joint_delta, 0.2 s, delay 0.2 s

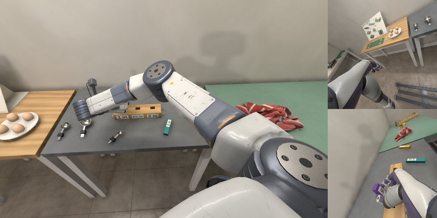R joints 86 10 -115 65 -130 107 30, 684 -222 114, 75 -46 -47, -57 -81 -14, 9, tips 16 29 124, 15 63 125, 7 45 63, -11 42 56, -22 42 51. L joints -30 60 70 122 80 -96 3, 342 516 256, 0 0 -100, -100 0 0, 96, tips 15 12 123, 21 -106 124, 4 -106 125, -13 -107 122, -28 -104 102. Torso joints 692. Base. Head -37 45. Camera 115 -49 586, 56 -43 -71, -60 -80 0

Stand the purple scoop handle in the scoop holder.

R481458464465471530518491t501516495i502485495m500499501r500500500l501499501 B500500500
